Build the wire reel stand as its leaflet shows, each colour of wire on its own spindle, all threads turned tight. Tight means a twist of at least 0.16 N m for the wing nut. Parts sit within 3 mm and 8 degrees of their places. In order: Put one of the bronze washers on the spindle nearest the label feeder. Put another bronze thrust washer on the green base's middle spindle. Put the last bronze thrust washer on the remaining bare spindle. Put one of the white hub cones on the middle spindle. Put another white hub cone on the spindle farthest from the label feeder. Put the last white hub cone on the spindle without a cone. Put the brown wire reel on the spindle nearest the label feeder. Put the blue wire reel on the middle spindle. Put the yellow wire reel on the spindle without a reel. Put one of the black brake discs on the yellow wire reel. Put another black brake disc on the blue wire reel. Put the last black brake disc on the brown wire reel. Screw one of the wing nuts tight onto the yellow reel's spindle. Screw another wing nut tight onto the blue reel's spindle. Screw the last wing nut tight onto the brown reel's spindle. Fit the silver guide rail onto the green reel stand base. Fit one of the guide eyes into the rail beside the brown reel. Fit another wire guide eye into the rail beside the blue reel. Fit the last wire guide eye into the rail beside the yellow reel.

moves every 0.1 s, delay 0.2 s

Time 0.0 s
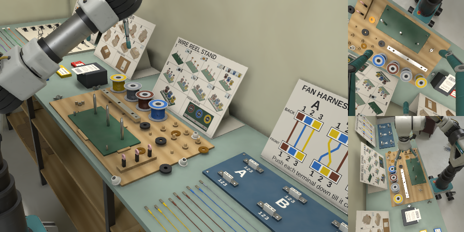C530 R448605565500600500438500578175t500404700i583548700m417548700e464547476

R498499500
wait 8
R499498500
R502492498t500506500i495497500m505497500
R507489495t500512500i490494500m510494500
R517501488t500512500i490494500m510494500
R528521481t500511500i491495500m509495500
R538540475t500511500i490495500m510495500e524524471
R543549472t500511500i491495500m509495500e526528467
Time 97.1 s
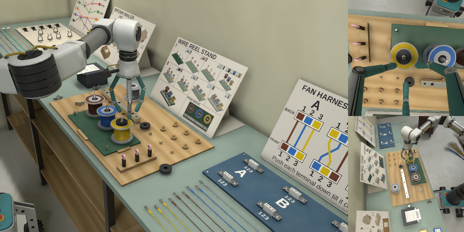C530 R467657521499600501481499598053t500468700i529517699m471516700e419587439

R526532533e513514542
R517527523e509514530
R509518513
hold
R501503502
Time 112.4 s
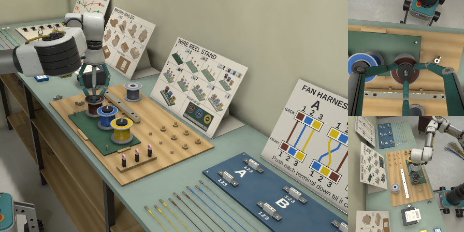C530 R427662556494600500481499598047t500470699i526515700m475514699e425584465

Rm496503501
R499495501
R499487501m496502501
R496479504500497500500t500506500i495497500m504497500e498490503
R491474509500490499500t500511500i491495500m511494500e498487507
R482477517501480499500t500505499i493496498m507496498e499489514
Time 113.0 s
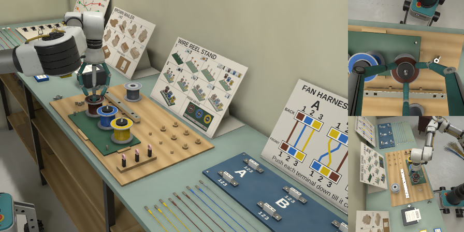C530 R427661556494600500481499598054t500468700i528516700m470518700e425584465

R473488526501469498500t500501500i499499500m501500500e501496523
R467499532502460498500t500502500i498499500m503498500e502501529
R464509534502455497500t500506499i494497499m507496499
R465518533502453498500t500502500i499499500m501499500
R469526530501452498500t500502500i498499500m502499500
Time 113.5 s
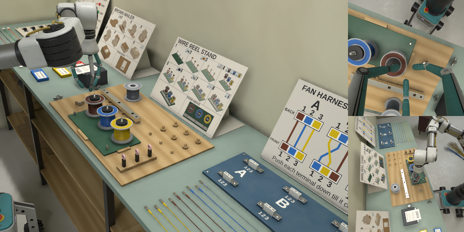C530 R419655564496600500450498587034t500477699i520512699m479512700e425580471

R474530525501455498500t500499501i502501501m499501501
R478532520501459498500e502519523
R483529515501467498500e502518515
R487523511501475498500e501513511
R491516507501483499500
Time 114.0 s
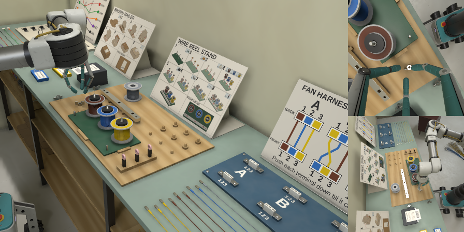C530 R409666574499600499410499543030t500479700i519511699m481511700e426587484

hold
hold
hold
hold
hold
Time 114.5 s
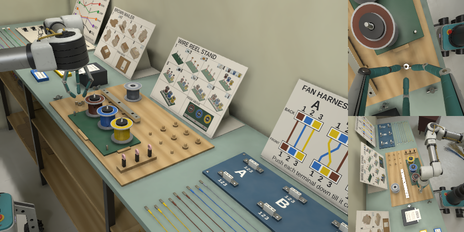C530 R406671576500600500403500525030t500479700i519511699m481511700e426590487

hold
hold
R499500500
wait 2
R499506500499498499500
R498514501499497499500
R498521501
R498524501500498500500
R499521501
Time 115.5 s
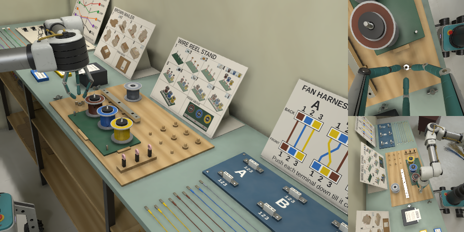C530 R406673576500600500403500524030t500479700i519511699m481511700e426591487

R498518500t500503500i498499500m503498500
R499512500t500506500i496498500m504497500
R499507500i496498500m504497500
Rt500506500i496498500m505497500
Rt500506500i496498500m505498500
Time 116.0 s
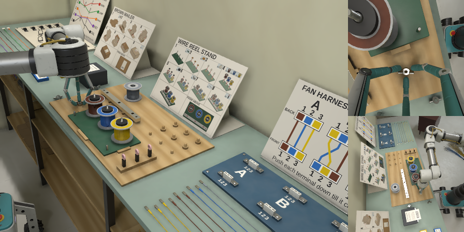C530 R406681576500600500403500522025t500482700i517510699m484509700e427596488

Rt500506500i496498500m505497500
Rt500501499i496498500m500500499
Rt500500499i495497500
Rt500507498i494496498m508495497
Rt500513496i489494495m515491495
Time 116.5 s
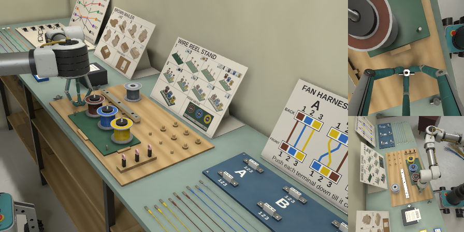C530 R406682576500600500403500522016t500487700i512507700m487508700e427596488

Rt500513496i488493494m516491495
R499497501i487492494
R498489501
R499477500i486492495
R502460496e499478491
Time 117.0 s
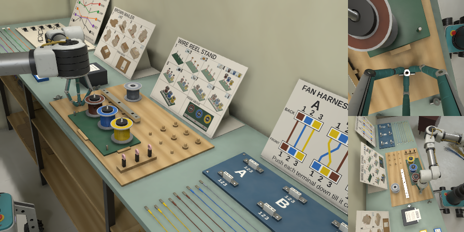C530 R406681576500600500403500522012t500490699i512507699m489507700e427596488

R506447491e498470485
R515440481500502500500
R523442471500505500500
R532452459500509500500
R539464451499511500500
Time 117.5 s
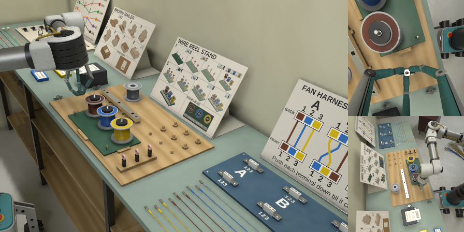C530 R409665573500600500403500523012t500490699i512507700m489507700e426588484

R543476446499512500500t500510497i485493494e495494444
R546483444499512500500e493497444
R546487442499512500500e491500443
R547489441499512500500e489501445
R547489441499512500500
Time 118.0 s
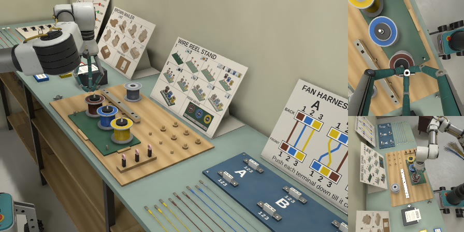C530 R426653554500600500407500537012t500490699i512507699m489507700e425583464

R547489442499512499500
R547489442500512499500
R547490442500512499500
R545493444500512500500e487506465
R541498448499512500500e488506470
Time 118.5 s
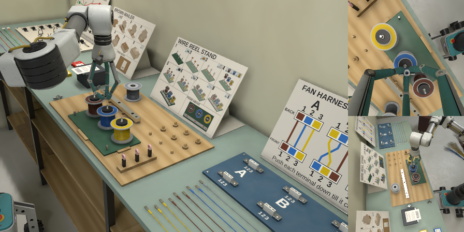C530 R445650532500600500414500551012t500490699i512507699m489507700e421584445

R532506459499510499500e491506478
R522511472499507499500
R512510485
R505506493
hold
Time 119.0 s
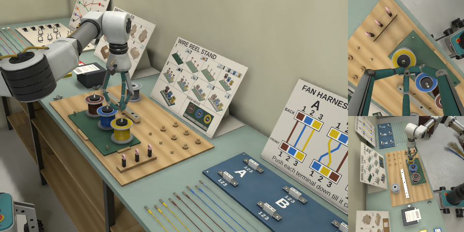C530 R459651515500600500422500562012t500490699i512507699m489507700e417586434

hold
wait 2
R499503498500501499500
R499507495
R499510494501500498500
R499510495
